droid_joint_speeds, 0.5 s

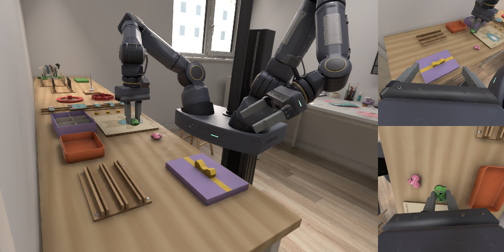R joints 19 46 52 102 123 -71 -30, 451 -104 867, 0 1 -100, 100 -4 0, 25. L joints 9 -3 -38 129 51 56 50, 348 294 955, 58 -58 -57, -70 -71 0, 110. Torso joints 450. Base. Camera 869 554 1115, -70 -64 -32, -69 72 7

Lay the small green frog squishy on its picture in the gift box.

[0.38, -0.15, 0.07, -0.28, 0.10, -0.17, -0.53, 0.77, 0.00, 0.00, 0.00, 0.00, 0.00, 0.00, -0.01, 0.00, 0.001, 0.000, 0.000, 0.000]
